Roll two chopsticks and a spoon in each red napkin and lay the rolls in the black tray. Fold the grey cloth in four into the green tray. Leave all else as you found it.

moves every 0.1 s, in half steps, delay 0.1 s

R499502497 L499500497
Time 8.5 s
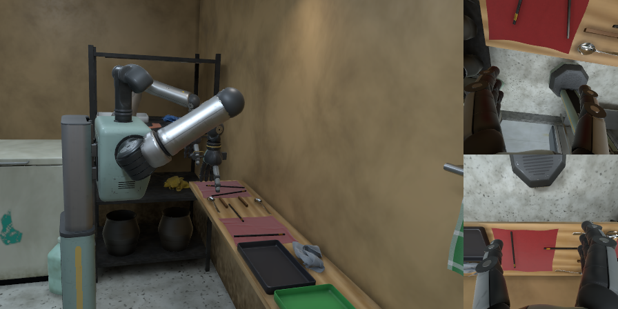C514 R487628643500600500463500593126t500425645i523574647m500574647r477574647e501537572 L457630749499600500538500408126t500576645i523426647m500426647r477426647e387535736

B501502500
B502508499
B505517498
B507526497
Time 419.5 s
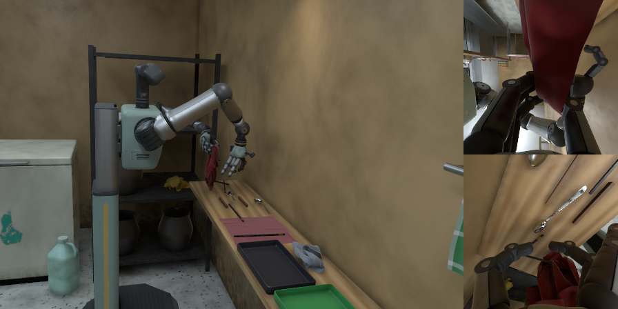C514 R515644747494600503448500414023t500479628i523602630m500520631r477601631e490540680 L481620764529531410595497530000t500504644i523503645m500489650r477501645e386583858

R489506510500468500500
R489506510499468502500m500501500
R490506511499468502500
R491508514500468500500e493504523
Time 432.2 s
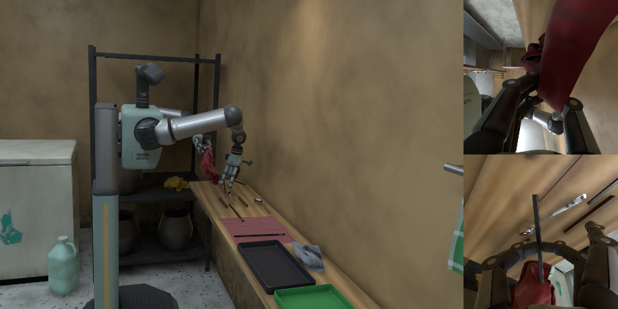C514 R510653739493600505456501410001t500488629i523578645m500506630r477589640e503561666 L471626779534543417593495536000t500504644i523503645m500489650r477501645e369585856

R490498469498530504500e498488471 L484514515498500504500
R490500471498528504500 L485512513500500504500
R491500472498526504500 L489512510500502504500
R492500474498524504500 L491510509
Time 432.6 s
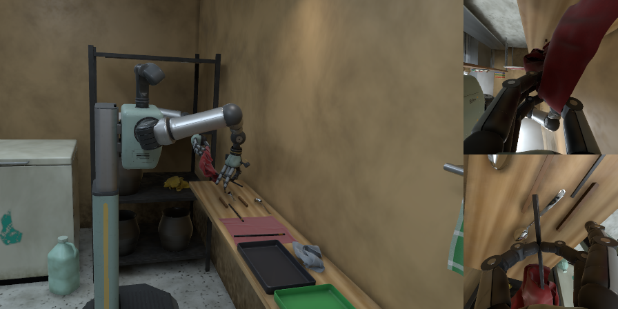C514 R509652733491599506437499422001t500488629i523578645m500506630r477589640e502559659 L468629782533544416594498535000t500504644i523503645m500489650r477501645e366586856

R494500480499520502500 L491510509
R496500489 L494506504499500502500
R497500496500502500500
hold
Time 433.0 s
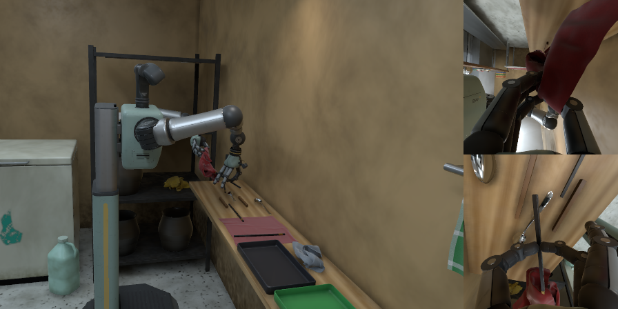C514 R508652729491599506428498430001t500488629i523578645m500506630r477589640e503560655 L466630784531544416594500535000t500504644i523503645m500489650r477501645e366586856

Rt500505496m500495498 L498500499
hold
hold
Rt500505497m500493497
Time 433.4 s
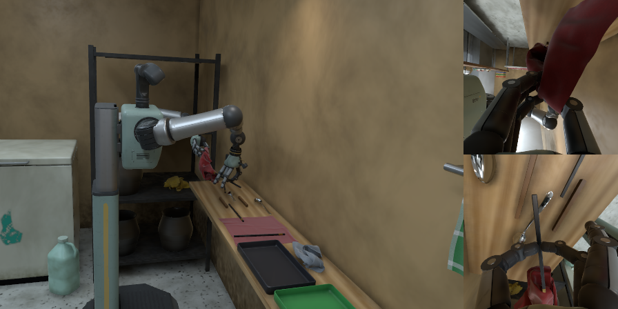C514 R508652730491599506428498430001t500488628i523578645m500507631r477589640e503560655 L466630784531544416594500535000t500504644i523503645m500489650r477501645e365586856

hold
hold
Rm500492494
hold
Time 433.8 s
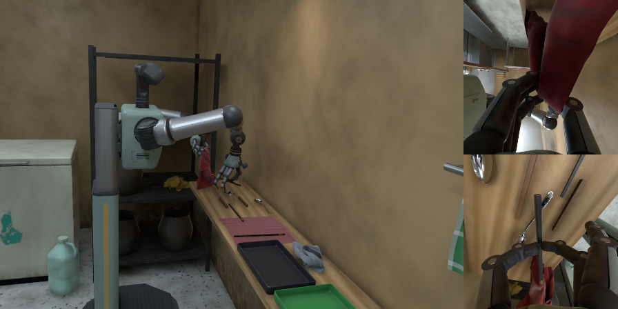C514 R508652730491599506428498430000t500489627i523578645m500507633r477589640e503560655 L466630784531544416594500535000t500504644i523503645m500489650r477501645e365586856

hold
hold
hold
Rt500503499m500491493
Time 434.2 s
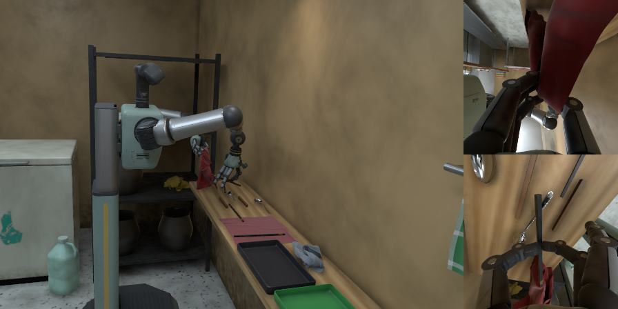C514 R508652730491599506429498430000t500490627i523578645m500507632r477589640e503560655 L466630784531544416594500535000t500504644i523503645m500489650r477501645e365586856

hold
hold
hold
hold
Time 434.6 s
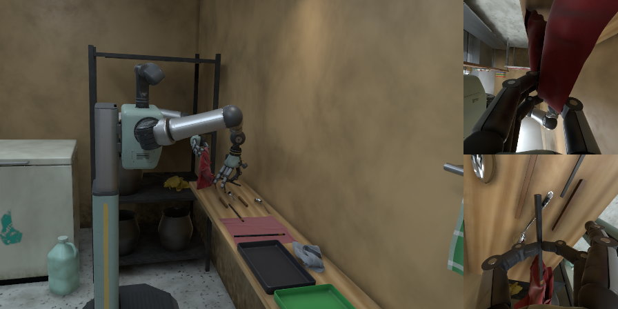C514 R508652730491599506429498430000t500489627i523578645m500507632r477589640e503560655 L466630784531544416594500535000t500504644i523503645m500489650r477501645e365586856

hold
Rt500503500m500490493
hold
hold
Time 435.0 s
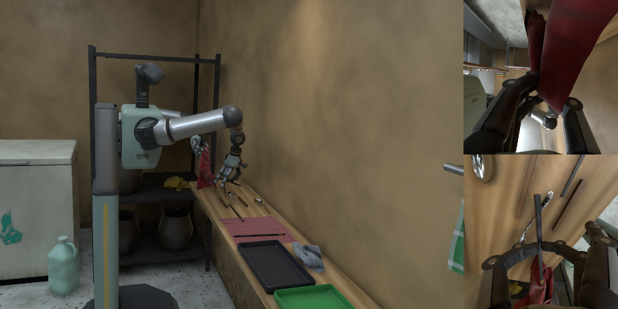C514 R508652730491599506429498430001t500489628i523578645m500507632r477589640e503560655 L466630784531544416594500535000t500504644i523503645m500489650r477501645e365586856

hold
hold
hold
hold
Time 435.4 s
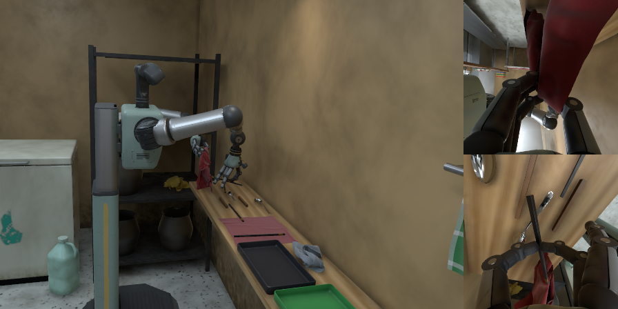C514 R508652730491599506429498430000t500487631i523578645m500505630r477589640e503560655 L466630784531544416594500535000t500504644i523503645m500489650r477501645e365586856

Rt500506495m500495497
Rt500506496i500501499m500498501
Ri500504498r500502498
Ri500506497r500503497
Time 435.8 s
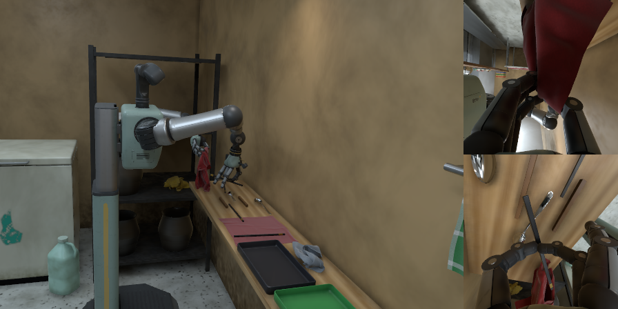C514 R508652730491599506429498430000t500487631i523578645m500502627r477589640e503560655 L466630784531544416594500535000t500504644i523503645m500489650r477501645e365586856

Ri500506497r500502498
Ri500505497r500498501
hold
hold
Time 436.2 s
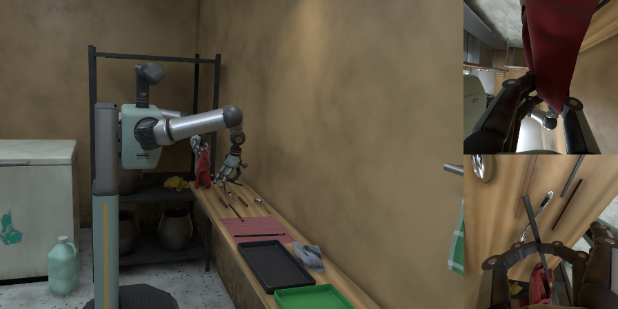C514 R508652730491599506429498430000t500487631i523585641m500502628r477589639e503560655 L466630784531544416594500535000t500504644i523503645m500489650r477501645e365586856

hold
hold
hold
hold
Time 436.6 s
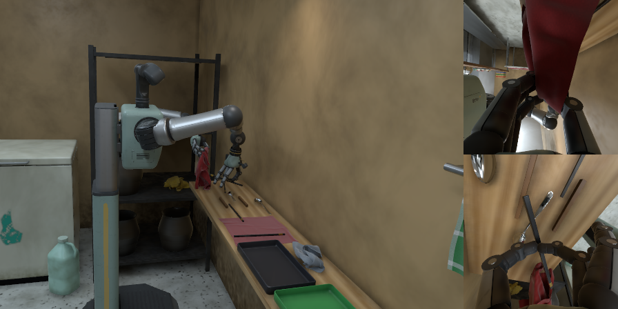C514 R508652730491599506429498430000t500487631i523586641m500502628r477588640e503560655 L466630784531544416594500535000t500504644i523503645m500489650r477501645e365586856

hold
hold
hold
hold
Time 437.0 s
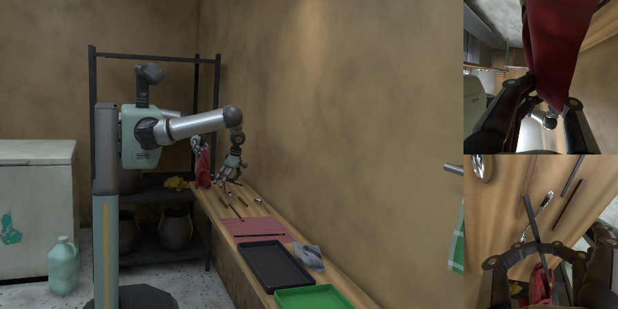C514 R508652730491599506429498430000t500487631i523586641m500502628r477588640e503560655 L466630784531544416594500535000t500504644i523503645m500489650r477501645e365586856

hold
hold
hold
hold
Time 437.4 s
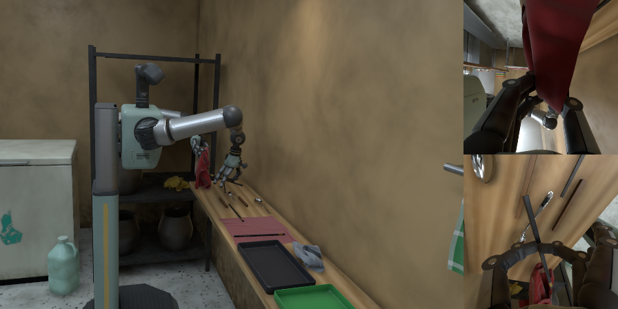C514 R508652730491599506429498430000t500487631i523586641m500502628r477588640e503560655 L466630784531544416594500535000t500504644i523503645m500489650r477501645e365586856

hold
hold
hold
R504502491 L496500503
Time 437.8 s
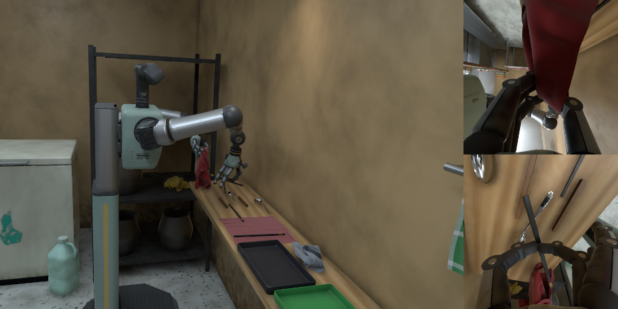C514 R508652730491599506429498430000t500487631i523586641m500502628r477588640e503560655 L466630784531544416594500535000t500504644i523503645m500489650r477501645e365586856

R512504484 L495498506
R517506479 L496494509
R517506477 L495492511
R515506478 L495492511
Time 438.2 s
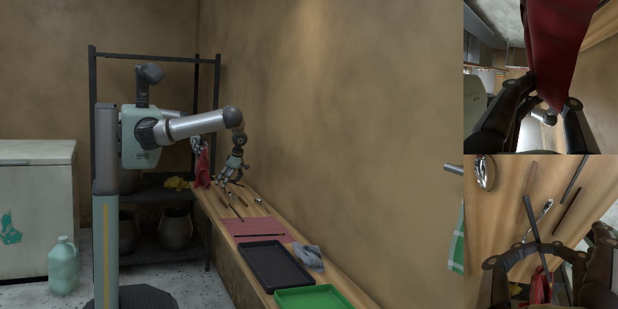C514 R511653726491599506428498430000t500487631i523586641m500502628r477588640e503560653 L466629786531544416594500535000t500504644i523503645m500489650r477501645e364586855

R512504479500502500500 L497490507
R508504479500506500500 L506486505504500500500
R501506478500510500500 L518482504508500502500
R499506479499516502500 L529478505514500504500
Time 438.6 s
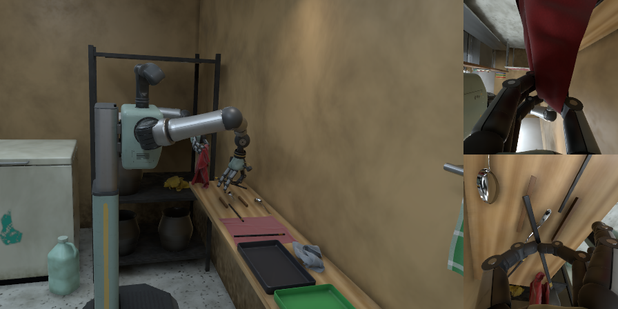C514 R513653722491599506426497432000t500487631i523586641m500502628r477588640e503561649 L467626788532545417594499535000t500504644i523503645m500489650r477501645e364586855

R498504481497522501500 L536474508517498506500
R496504485497522501500 L538476509515498505500
R495504487497518501500 L531478508514498504500
R496504489500510500500 L516488503
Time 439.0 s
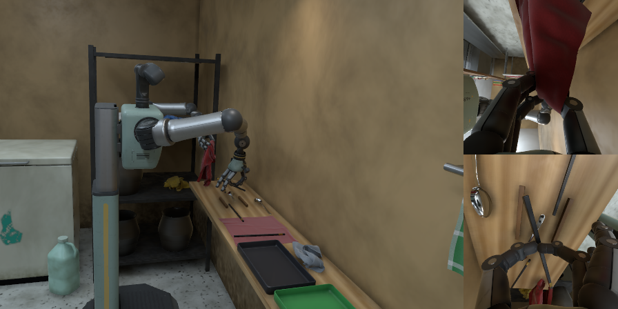C514 R513654718491599506416495445000t500487631i523586641m500502628r477588640e502562645 L475621790530556423593499536000t500504644i523503645m500489650r477501645e375582857

L504496500
hold
hold
hold
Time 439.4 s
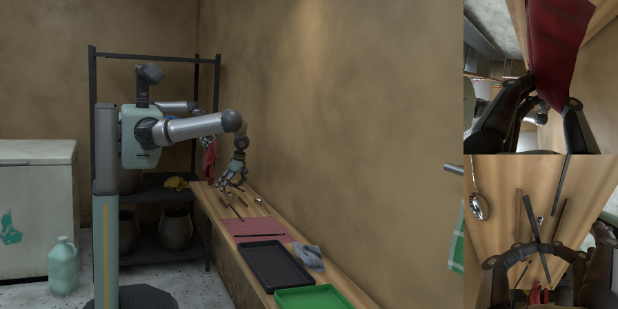C514 R513655718491599506416496447000t500487631i523586641m500502628r477588640e502563644 L476620791530557424593499536000t500504644i523503645m500489650r477501645e376581857

hold
hold
R498500499
hold
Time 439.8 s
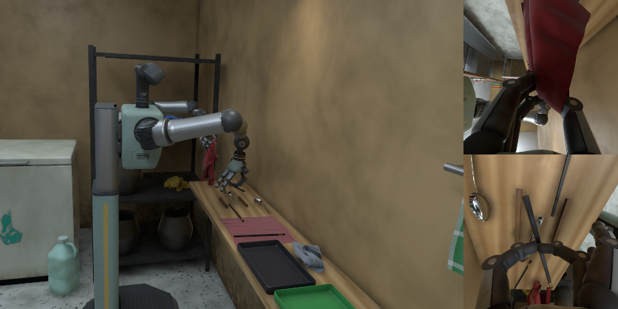C514 R513655718491599506416496447000t500487631i523586641m500502628r477588640e502563644 L476620791530557424593499536000t500504644i523503645m500489650r477501645e376581857

hold
hold
hold
hold
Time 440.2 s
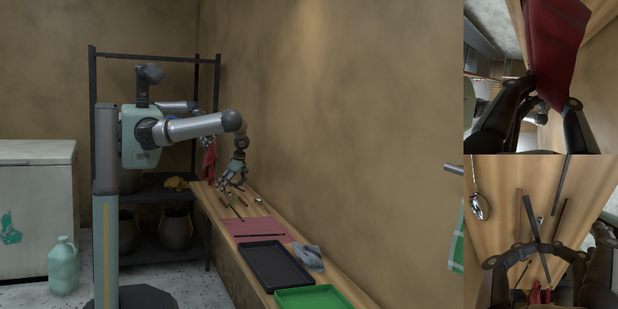C514 R513655718491599506416496447000t500487631i523586641m500502628r477588640e502563644 L476620791530557424593499536000t500504644i523503645m500489650r477501645e376581857

hold
hold
hold
hold
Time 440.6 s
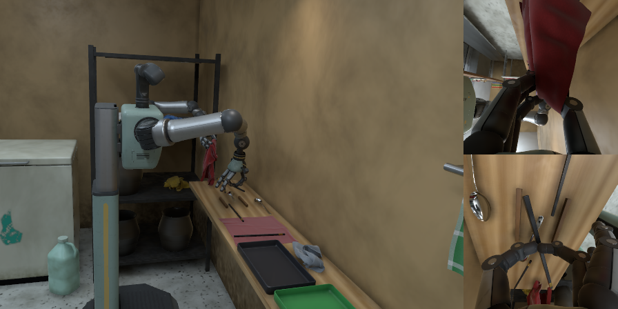C514 R513655718491599506416496446000t500487631i523586641m500502628r477588640e502563644 L476620791530557424593499536000t500504644i523503645m500489650r477501645e376581857

hold
hold
hold
hold
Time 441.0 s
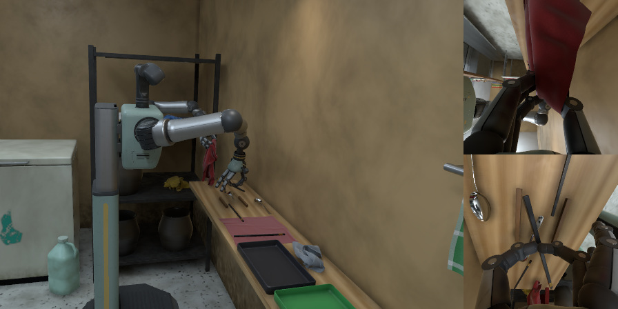C514 R513655718491599506416496446000t500487631i523586641m500502628r477588640e502563644 L476620791530557424593499536000t500504644i523503645m500489650r477501645e376581857

hold
hold
hold
hold
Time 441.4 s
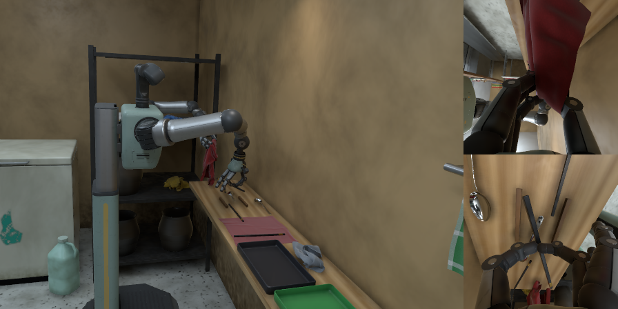C514 R513655718491599506416496446000t500487631i523586641m500502628r477588640e502563644 L476620791530557424593499536000t500504644i523503645m500489650r477501645e376581857

hold
hold
hold
hold
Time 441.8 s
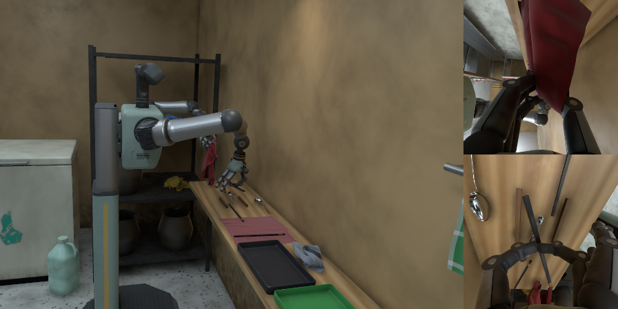C514 R513655718491599506416496447000t500487631i523586641m500502628r477588640e502563644 L476620791530557424593499536000t500504644i523503645m500489650r477501645e376581857

hold
hold
hold
hold
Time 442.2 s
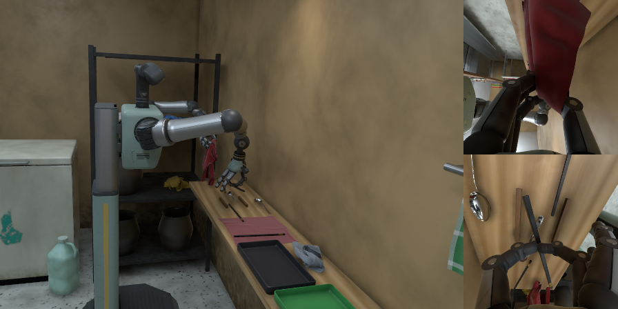C514 R513655718491599506416496447000t500487631i523586641m500502628r477588640e502563644 L476620791530557424593499536000t500504644i523503645m500489650r477501645e376581857

hold
hold
R508506511499510502500e500492518
R520510523498520504500e502486538
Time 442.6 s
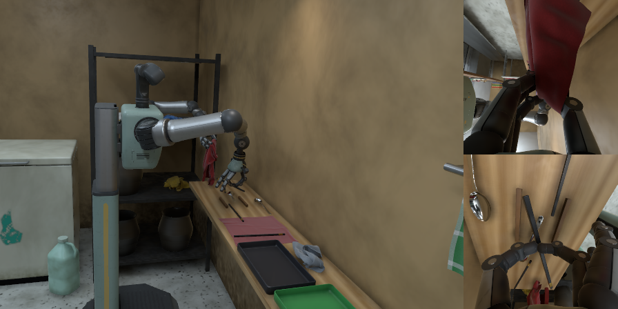C514 R513655718491599506415495447000t500487631i523586641m500502628r477588640e502563644 L476620791530557424593499536000t500504644i523503645m500489650r477501645e376581857

R529510532496524505500
R529512536496526505500
R529514538496526505500
R524514538496522503500
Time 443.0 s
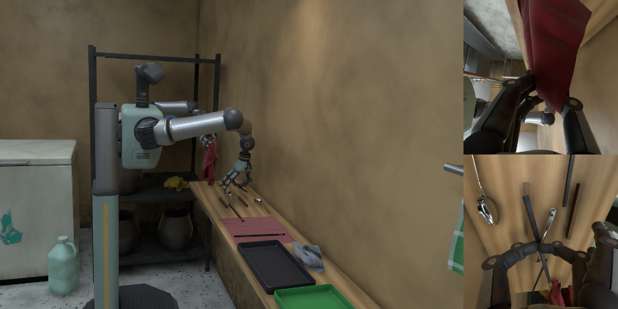C514 R520657727488599505406490467000t500487631i523586641m500502628r477588640e504563657 L476620791530557424593499536000t500504644i523503645m500489650r477501645e376581857

R518512542497516501500
R510512545499512502500
R506512552500510500500
R504512557498510499500
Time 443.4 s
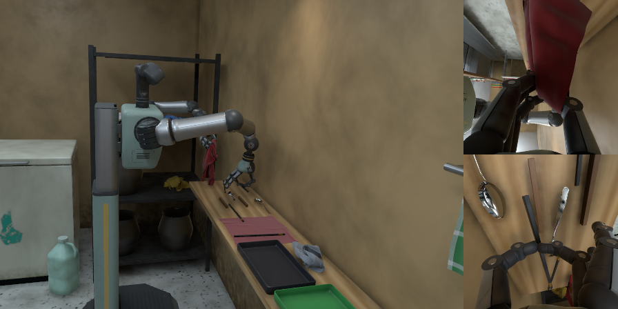C514 R523660737487599505403488477000t500487631i523586641m500502628r477588640e504566669 L476620791530557424593499536000t500504644i523503645m500489650r477501645e376581857

R500512560497508501500
R500512560497508501500
R499512559498506499500
R496512556498506499500
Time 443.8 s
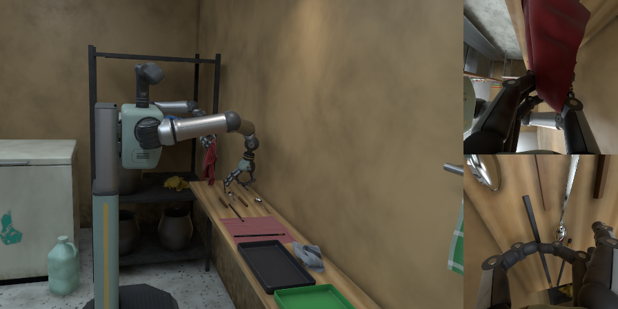C514 R524662750486599503402487483000t500487631i523586641m500502628r477588640e502569681 L476620791530557424593499536000t500504644i523503645m500489650r477501645e376581857

R497514549
R498514541501502498500
R496516531501502498500
R496518522
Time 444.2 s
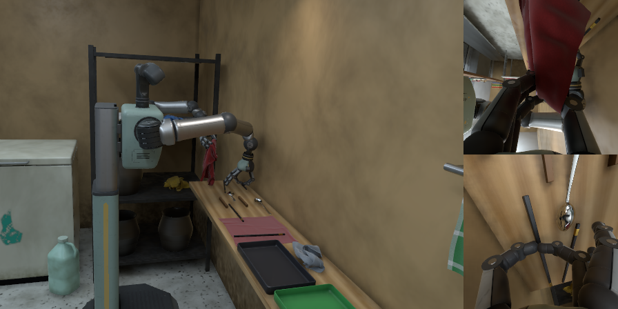C514 R523665760486599503402487485000t500487631i523586641m500502628r477588640e498572694 L476620791530557424593499536000t500504644i523503645m500489650r477501645e376581857

R497524516
R498528513
R498528510
R498528508
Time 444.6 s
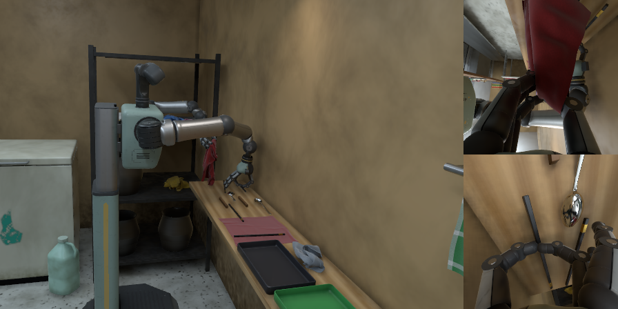C514 R523670764487599503402487486000t500487631i523586641m500502628r477588640e495576700 L476620791530557424593499536000t500504644i523503645m500489650r477501645e376581857

R497522505
R496514503500500500500i500501500
R498506499t500503496i500505497m500502501r500503498
Rt500498498i500511493m500509502r500510493
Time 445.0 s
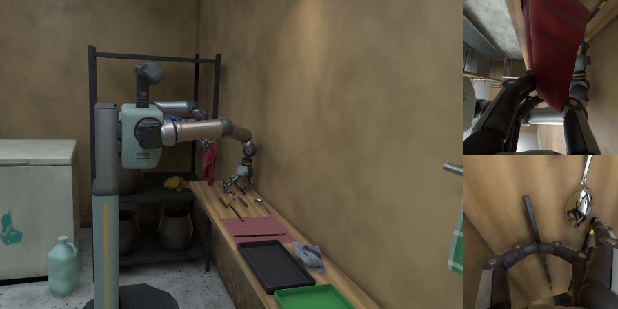C514 R522674766486599503402487486000t500487631i523588640m500502628r477588640e494580703 L476620791530557424593499536000t500504644i523503645m500489650r477501645e376581857

R499502497t500494499i500514490m500514503r500513491
Rm500514503r500511491
Rt500496499i500506495m500508501r500506495
Rm500503500r500503497
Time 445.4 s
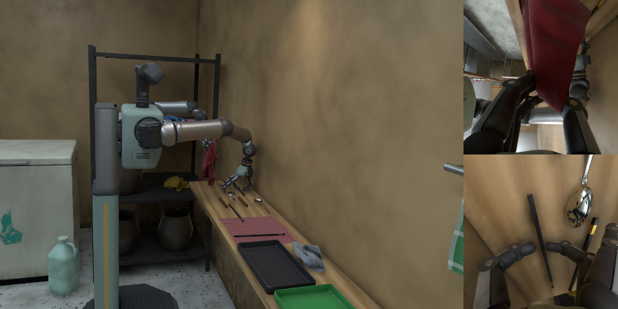C514 R522674766486599503402487486015t500483630i523601631m500516631r477600631e494580703 L476620791530557424593499536000t500504644i523503645m500489650r477501645e376581857

hold
hold
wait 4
R497486496 L494504493
R495470496 L491508491
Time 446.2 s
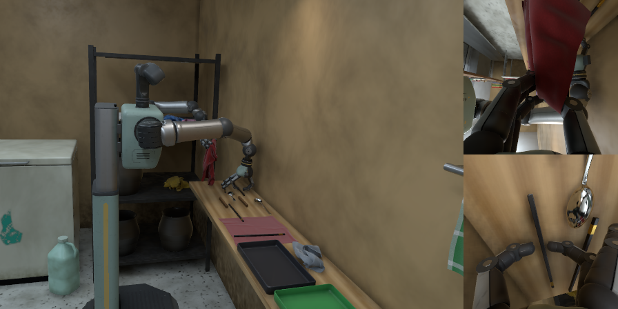C514 R522673766486599503402487486017t500482629i523602629m500517631r477602629e494579702 L476620790530557424593499536000t500504644i523503645m500489650r477501645e376581857

R493462497 L488512488
R492458494 L489514486
R492456483500502500500 L493516488504502502500
R495454473501504498500e510450465 L494520484505502503500
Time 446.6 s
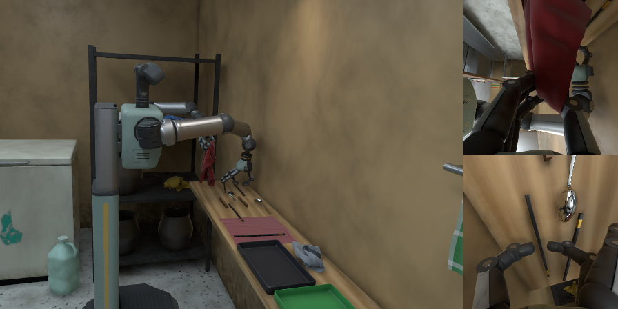C514 R521664764487599503402487486017t500482629i523602629m500517631r477602629e496573699 L474623788530558424594499535000t500504644i523503645m500489650r477501645e375582857

R497454454499508497500e514444447 L496524480512502503500
R499452437498510495500e517450431 L497524479515504505500
R499454427500512496500e519456418 L501526478516504508500
R502460421500514496500e512452419 L502528477518504509500
